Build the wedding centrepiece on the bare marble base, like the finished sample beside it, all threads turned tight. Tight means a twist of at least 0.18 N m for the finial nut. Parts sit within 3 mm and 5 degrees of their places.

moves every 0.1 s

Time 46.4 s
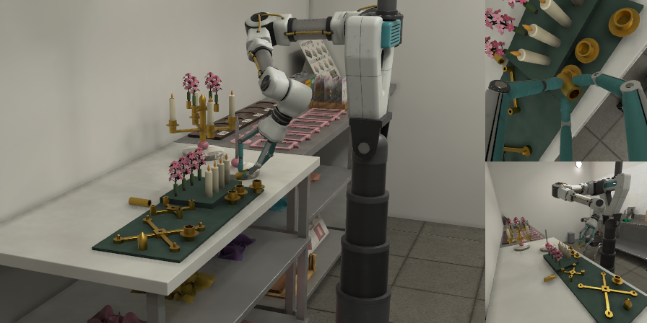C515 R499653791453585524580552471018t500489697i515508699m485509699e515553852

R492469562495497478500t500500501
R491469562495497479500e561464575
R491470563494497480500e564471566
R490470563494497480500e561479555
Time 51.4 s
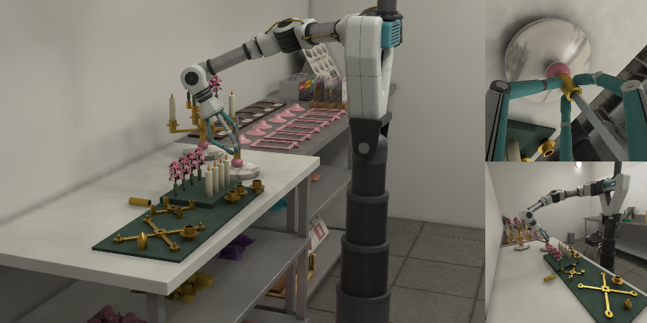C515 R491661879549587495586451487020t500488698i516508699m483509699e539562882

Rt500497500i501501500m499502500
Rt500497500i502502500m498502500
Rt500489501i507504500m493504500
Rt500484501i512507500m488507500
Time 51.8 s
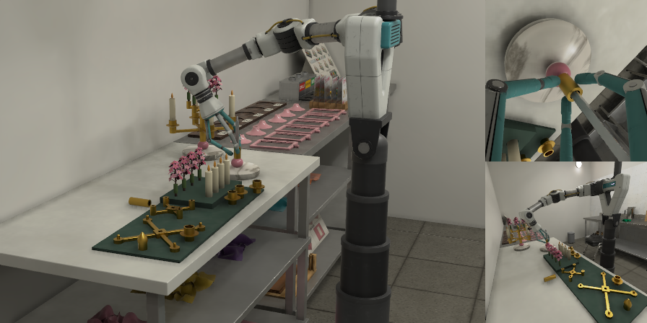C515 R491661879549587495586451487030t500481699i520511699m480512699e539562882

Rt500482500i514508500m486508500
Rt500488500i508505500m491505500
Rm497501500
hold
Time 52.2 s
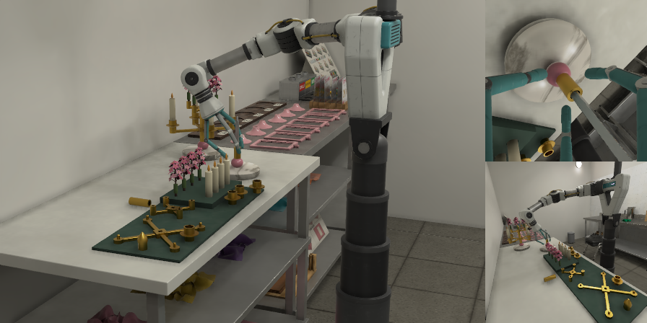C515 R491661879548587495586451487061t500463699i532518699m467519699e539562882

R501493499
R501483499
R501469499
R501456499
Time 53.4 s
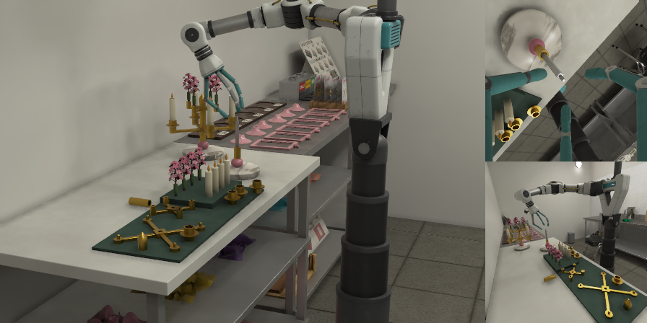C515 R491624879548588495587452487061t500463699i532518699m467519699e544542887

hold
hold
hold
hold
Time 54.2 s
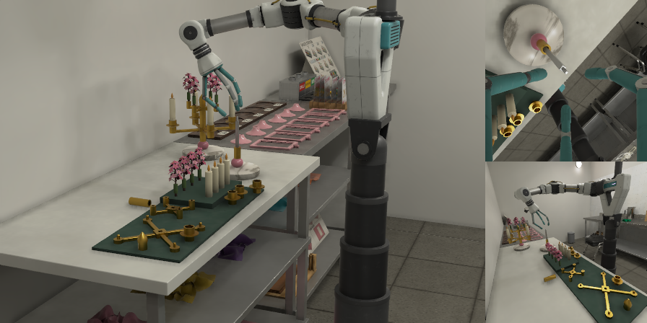C515 R489623874548587494586451487061t500463699i532518699m467519699e542541882

B499550500
B499557500
B498560500
B498560500
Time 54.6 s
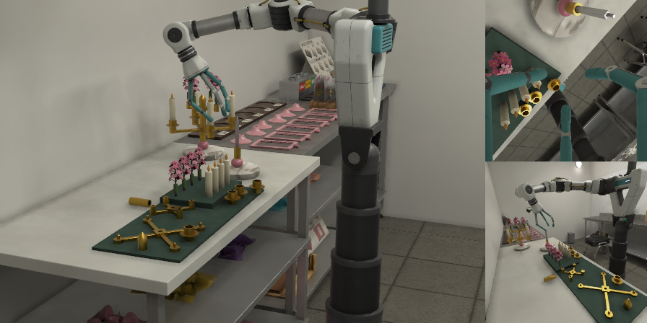C515 R478622847549587496586451487061t500463699i532518699m467519699e532541858

B499557500
B499551500
B499543500
B499532501
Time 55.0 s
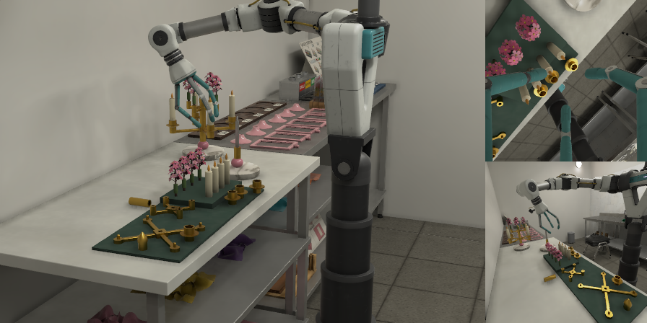C515 R471622828549587496586451487061t500463699i532518699m467519699e525542838

B500520501
hold
hold
hold
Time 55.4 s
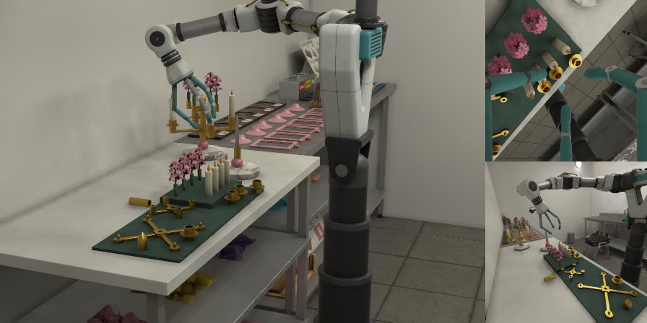C515 R469623825549587495586451487061t500463699i532518699m467519699e523542834

hold
hold
hold
hold
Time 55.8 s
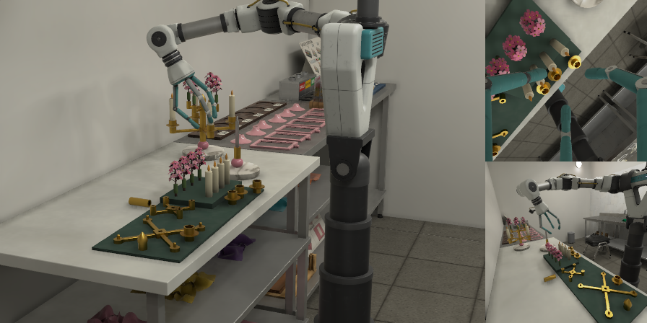C515 R470623826548587495586451487061t500463699i532518699m467519699e523542833

hold
hold
R501499499
hold
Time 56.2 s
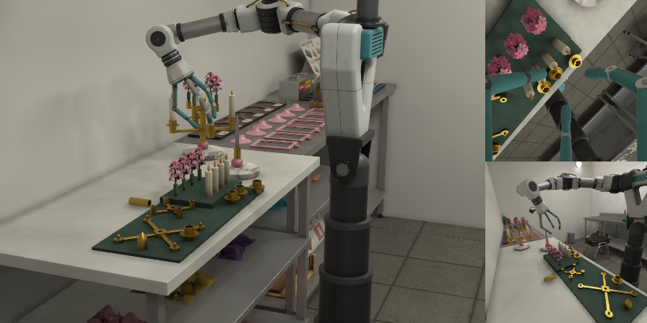C515 R469623825548587495586451487061t500463699i532518699m467519699e522541833

hold
hold
R500495493
R498493487501500501500
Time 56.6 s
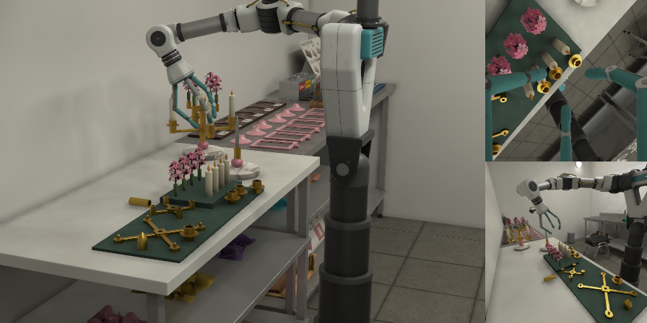C515 R469622824548587495586451487061t500463699i532518699m467519699e522541833

R495497474501501503500
R492504463502502505500
R489513451502503507500
R487519442502504509500
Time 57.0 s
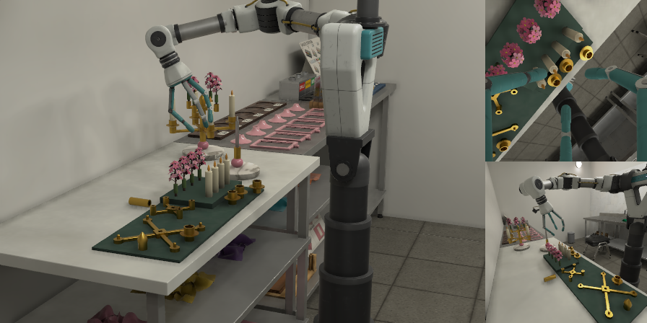C515 R467624815544590496588456484061t500463699i532518699m467519699e521541832

R485523437502504510500
R485524435502504510500
R485525435502504509500
R485526435502503509500e479509482
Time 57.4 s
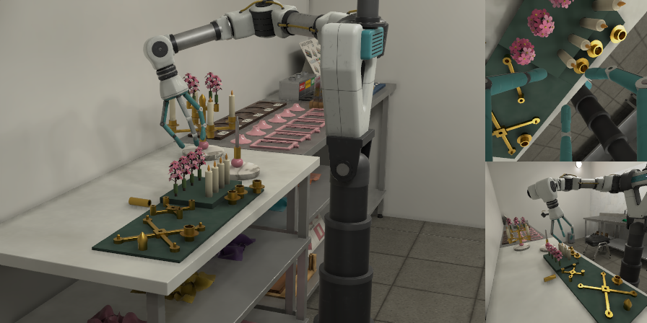C515 R460634791533594497592467479061t500463699i532518699m467519699e517544829

R485526436502503509500e478510480
R485526436501504509500e478510478
R486527436501504508500
R486527436501504508500
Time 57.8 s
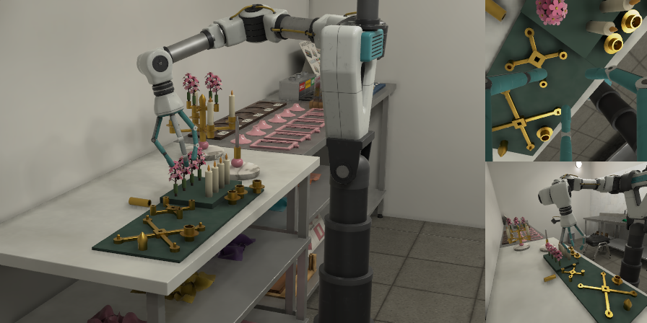C515 R455643770524597498594476475061t500463699i532518699m467519699e509547821

R485526436501503509500
R485527436501503509500
R485527436501504509500
R486528436501504509500
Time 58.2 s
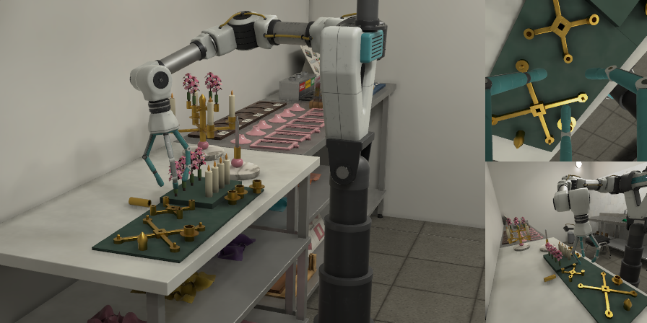C515 R449653749515599499594486470061t500463699i532518699m467519699e501552810

R486528436501504510500
R487529438501504511500
R488529443501504510500
R489528451501503508500
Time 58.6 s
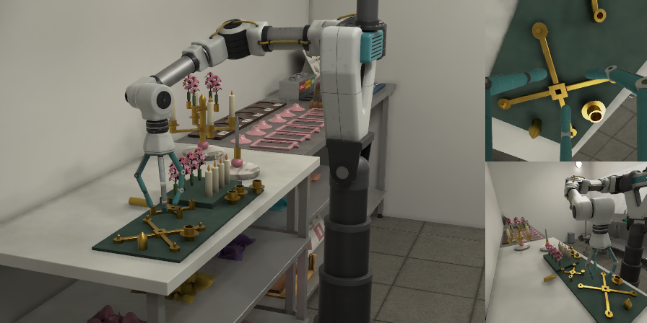C515 R444663730504600500594497466061t500463699i532518699m467519699e493557796

R492525465
R495521477500501503500
R498514489
hold
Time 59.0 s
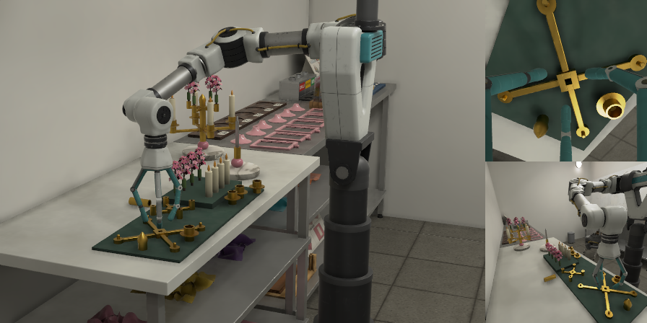C515 R442669722501600500594499465061t500463699i532518699m467519699e490561788

hold
hold
hold
R501505499t500505500i496498500m504498500
R501511499
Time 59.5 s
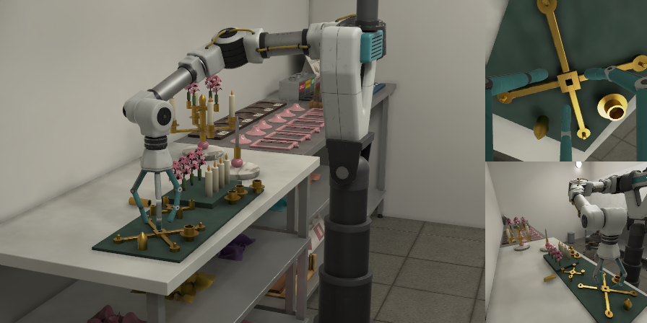C515 R442671722500600500594500465056t500466699i530517699m469517699e490562788

R501517499t500505500i496498500m504498500
R500517498t500505500i496498500m504498500
R500514498t500505500i496498500m504498500
R500510498t500505500i496498500m504498500
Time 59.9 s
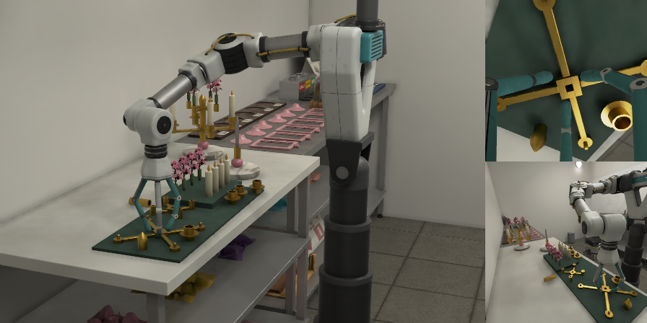C515 R442676722500600500594500465044t500472699i525515699m474515699e490566787

Rt500505500i496498500m504498500
R501502499t500505500i496498500m504498500
Rt500505500i496498500m504498500
Rt500505500i500501500m504498500
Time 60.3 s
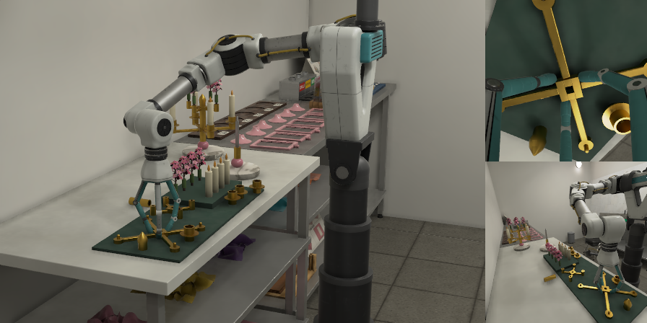C515 R442677722500600500594500465037t500479700i524513700m477513700e490567787

Rt500502499i497499499m503499499
Rt500505498i491495497m508496498
R501493499t500507498i488493497m510494497
R500481499i489494497m510495497
R500464500500502501500
R501449502500504501500t500507498i489494497m512494497e501467511
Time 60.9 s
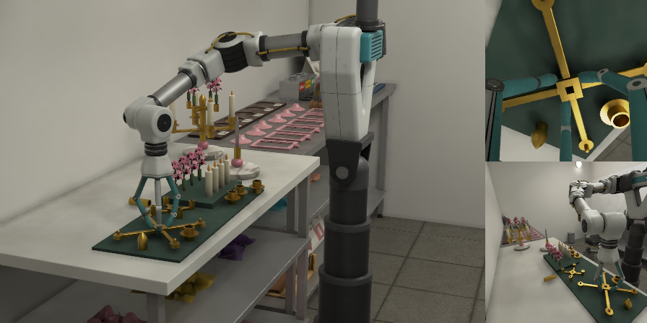C515 R441672722500600500593500464035t500479699i522512699m477513699e490564788

R504440508500506500500t500508498i488494497e504460517
R507435516500508499500t500509497i486493496m514493496
R510438526500509499500t500510497
R514443537500510499500i486492496
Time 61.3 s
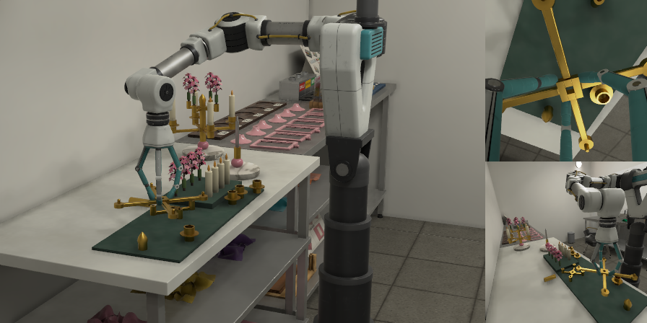C515 R443653727500600500590500457035t500480699i522513699m478513699e493550795

R517452546500510500500t500509498m514492496
R519462553500509500500
R521472559501509500500
R522479562501508499500
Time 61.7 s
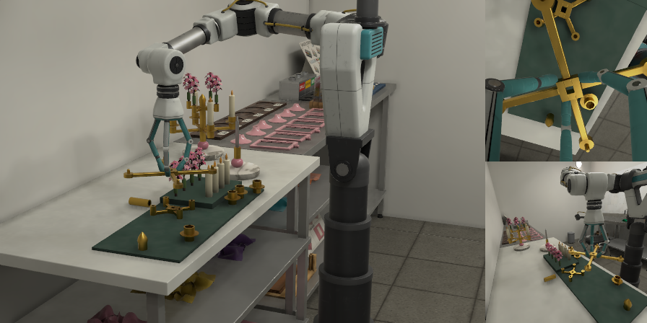C515 R449639744499600500585501447035t500480699i522512699m478513699e502541812

R523484564500508499500
R523486564500508499500
R523488564500508499500e546492543
R523488564501508500500
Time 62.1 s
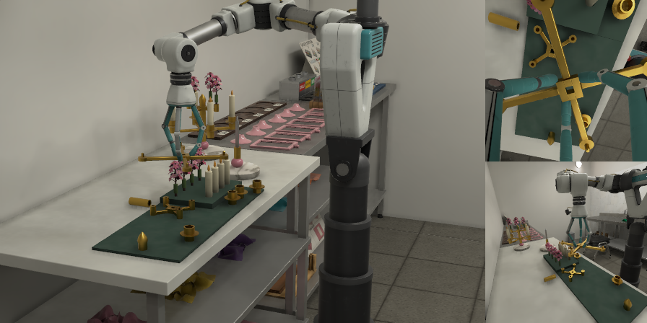C515 R455635764500600499580500440035t500480699i522512699m478513699e516538828

R523488564501507500500
R523487564501507499500
R523487564500508499500
R523488564500508499500
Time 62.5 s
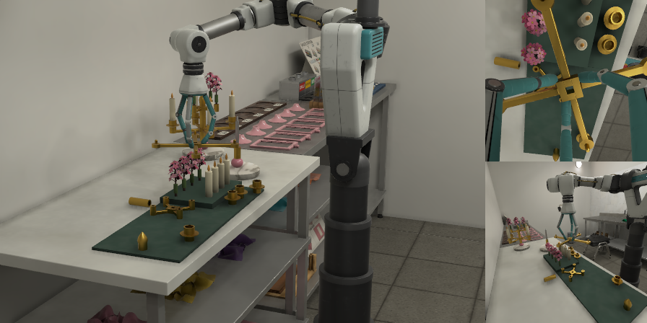C515 R463631789500600500574500433035t500480699i522512699m478513699e533536839

R523488564500508500500i485493495e550499524
R522487564501508500500
R522487564501508500500
R523487564501507500500
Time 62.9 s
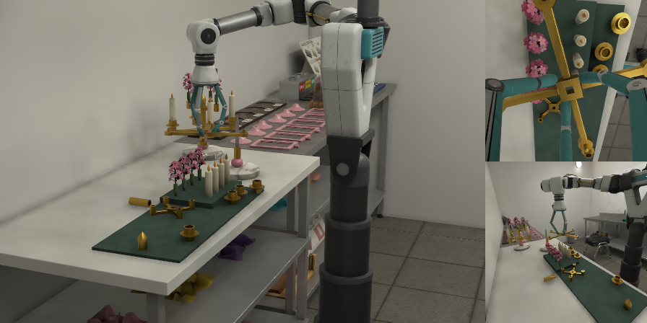C515 R470627811500600500567500426034t500480699i521513699m478512699e549536847

R523487564501507500500
R523487564500508500500
R523487564500508499500e538503508
R522487564500508500500e534503506
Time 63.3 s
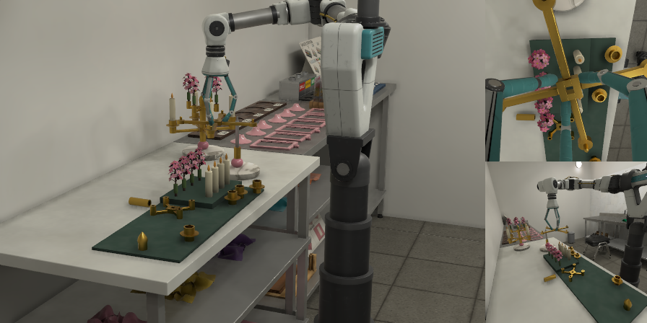C515 R477624833500600499561500421034t500480699i521513699m477512699e564538851

R523487564501508500500e532504505
R523488564501508500500e528505504
R523489564501508500500e522505503
R523491565501509500500e518505502
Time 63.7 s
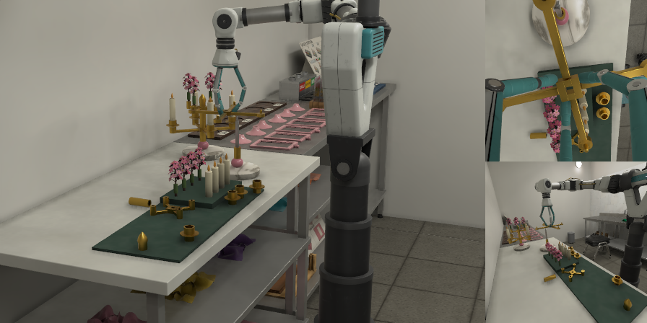C515 R484620855500600500553500415034t500480699i521513699m477512699e574539853

R522494562501509500500e515503501
R521500558501508500500
R517507546501507500500i486493496m515493495
R512514530501505500500
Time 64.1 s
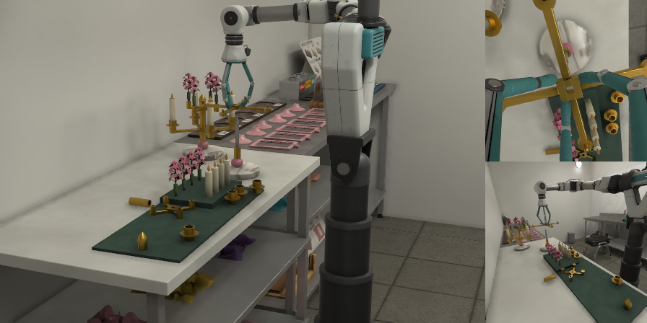C515 R491620875500600500545500411034t500480699i521513699m478512699e578540853

R507515515
R503509505
R501503501
hold
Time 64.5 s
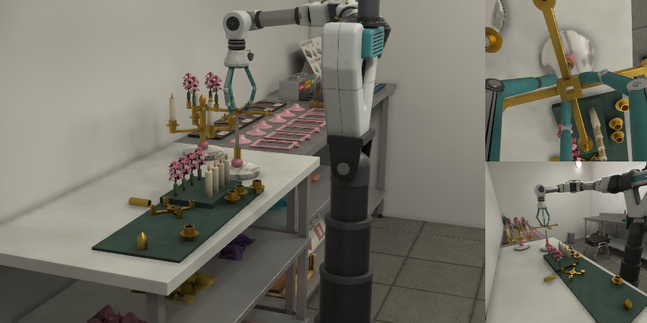C515 R492625880500600500543500409034t500480699i522513699m478513699e578541853

hold
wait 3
R501497497
R501497496
hold
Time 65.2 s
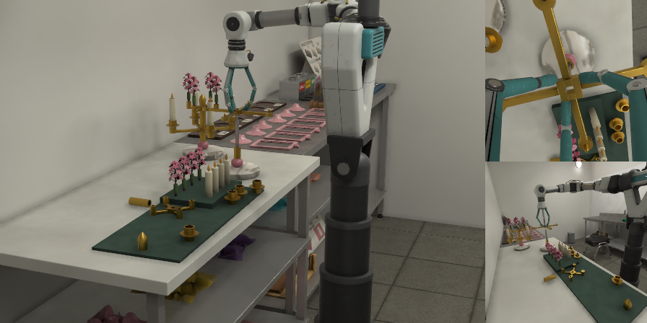C515 R492625880500600500543501410034t500480699i522513699m478513699e578541853

hold
hold
R500501499499500499500
R500504500498500499500
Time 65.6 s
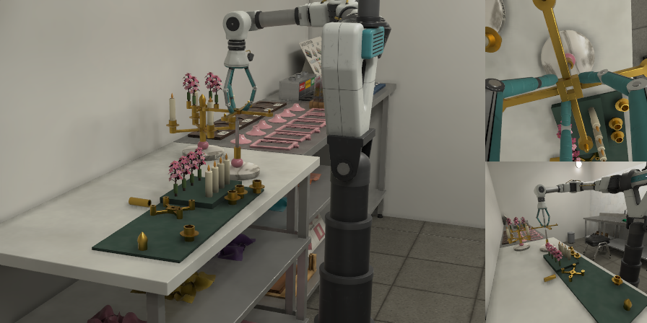C515 R493625879500600500543500410034t500480699i522513699m478513699e578541853

R500508500
R500509499
R501510499
R501510498
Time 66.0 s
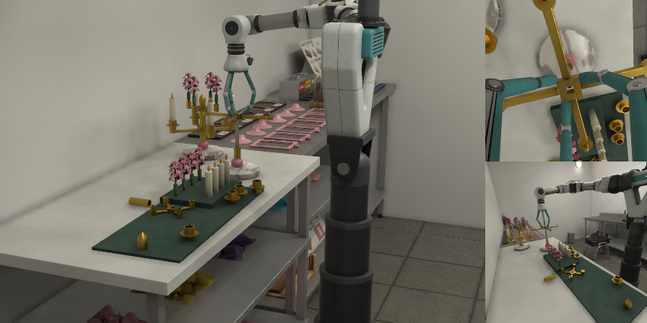C515 R492629880501600499543498410034t500480699i522513699m478513699e577542853

R501510498
R500510498
R501518498
R501528498
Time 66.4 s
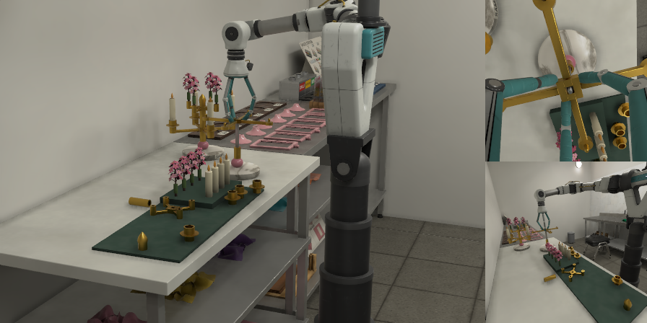C515 R492633880501600499543498410034t500480699i522513699m478513699e576544854

R501535498
R501538499
R501538498
R501537498
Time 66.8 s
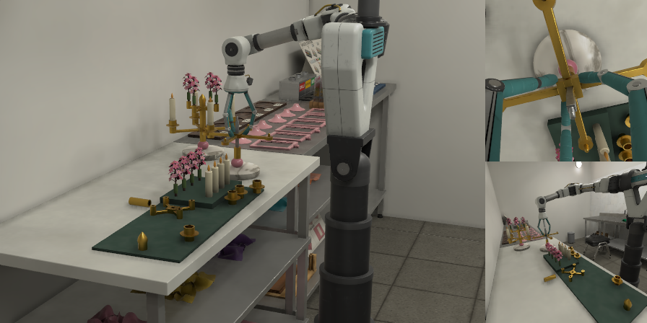C515 R492648880501600499543498410034t500480699i522513699m478513699e574548854

R501529498i487492496m515494495
R501520498
hold
hold
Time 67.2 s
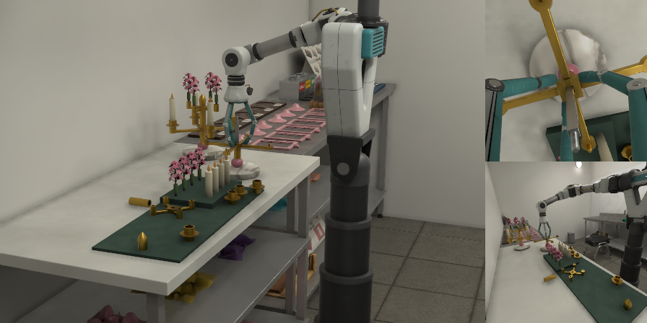C515 R492655880501600499543498410034t500480699i522512699m478514699e572551853

R501499498
Ri485494496m514492496
hold
hold
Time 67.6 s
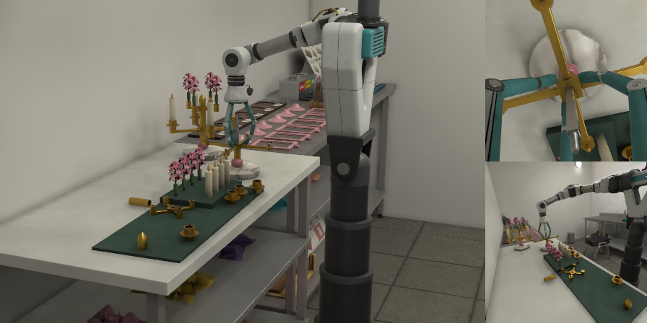C515 R492655880501600499543499410034t500480699i522512699m478513699e572551853

R501498499500502500500
R501498499500503500500
R501498498500503500500
hold
